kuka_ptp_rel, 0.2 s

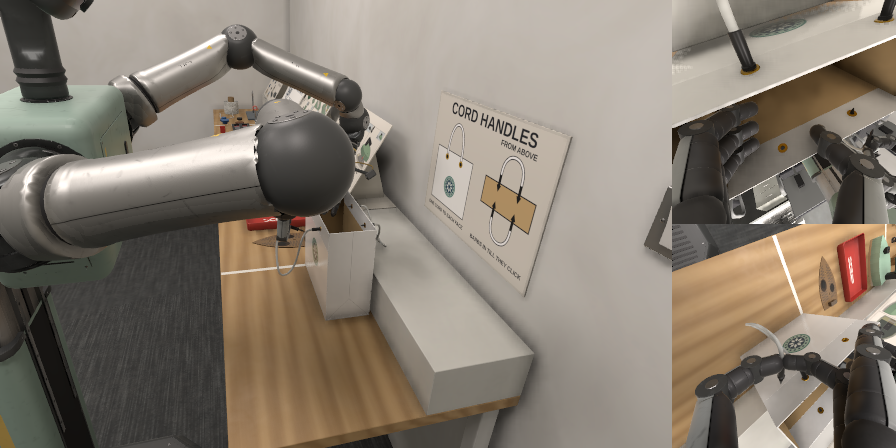R joints 108 30 -98 124 -52 4 119, 435 60 238, 10 52 -85, 33 79 52, 0, tips 0 -10 129, 23 87 141, 0 5 131, -23 79 144. L joints 120 23 -138 76 -62 63 -151, 555 185 214, -37 -30 -88, -27 -87 41, 57, tips 0 38 145, 23 -36 146, 0 -36 147, -23 -36 146. Torso joints 719. Base. Camera 299 -759 659, 26 86 -45, 96 -27 4

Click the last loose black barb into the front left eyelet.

R: PTP_REL {A1 -0.77, A2 -6.61, A3 0.00, A4 -4.42, A5 2.68, A6 -1.74, A7 -6.26}
R: GRIP(0.4)
R: SET_thumb({thumb_x 0.0, thumb_y 3.9, thumb_z -3.9})
R: SET_middle({middle_x 0.0, middle_y -3.9, middle_z -5.8})
L: GRIP(57.0)
